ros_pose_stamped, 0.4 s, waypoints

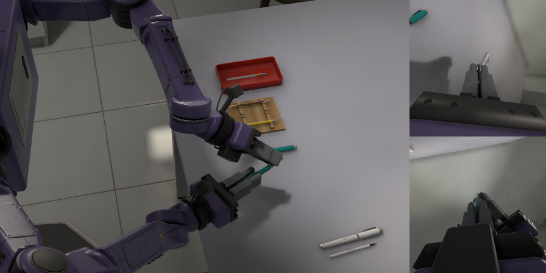R 582 -179 896, 85 53 0, -53 85 -1, 10. L 629 -139 907, 79 -10 -61, 41 -65 64, 9. Camera 423 -1019 1983, 5 66 -75, 100 -8 -1
right_pose: {position: {x: 0.5822, y: -0.1789, z: 0.8958}, orientation: {x: -0.200, y: 0.679, z: 0.192, w: 0.680}}
right_gripper: {position: 0.0104}
left_pose: {position: {x: 0.6293, y: -0.1393, z: 0.9066}, orientation: {x: 0.823, y: 0.354, z: 0.383, w: 0.223}}
left_gripper: {position: 0.0089}

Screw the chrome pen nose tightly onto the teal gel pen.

right_pose: {position: {x: 0.5826, y: -0.1789, z: 0.8958}, orientation: {x: 0.183, y: 0.684, z: 0.519, w: 0.478}}
right_gripper: {position: 0.0001}
left_pose: {position: {x: 0.6278, y: -0.1410, z: 0.9066}, orientation: {x: 0.824, y: 0.352, z: 0.383, w: 0.224}}
left_gripper: {position: 0.0003}
